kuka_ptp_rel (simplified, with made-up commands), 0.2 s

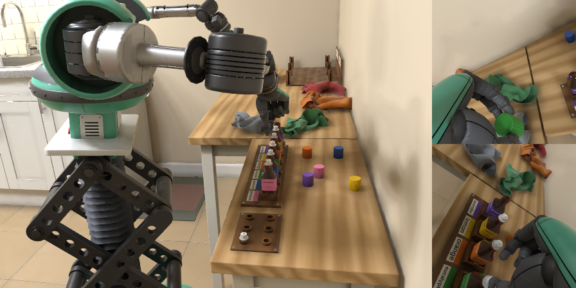R joints 92 37 -100 114 67 -44 21, 427 32 145, 4 0 -100, 45 90 2, 13, tips 15 27 124, 15 67 125, 6 43 74, -10 40 66, -21 39 59. L joints 76 100 -67 135 72 -61 42, 406 330 250, -1 -1 -100, -100 0 1, 22, tips 14 -26 125, 23 -63 126, 6 -65 125, -10 -42 58, -22 -41 52. Torso joints 264. Camera 199 -1050 524, 7 93 -35, 99 -10 -7

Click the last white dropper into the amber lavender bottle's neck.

R: PTP_REL {A1 0.25, A2 10.60, A3 -1.37, A4 7.36, A5 0.96, A6 0.86, A7 -3.48}
R: GRIP(13.2)
L: PTP_REL {A1 -0.02, A2 -0.12, A3 0.01, A4 -0.04, A5 -0.06, A6 -0.07, A7 0.06}
L: GRIP(7.2)
